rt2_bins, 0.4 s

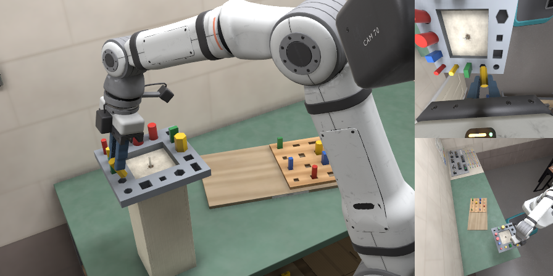R 552 248 1160, 6 23 -97, -100 3 -6, 17. Camera -229 483 1738, 72 -41 -56, -54 -84 -7

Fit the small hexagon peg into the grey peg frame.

0 131 121 126 188 134 119 234
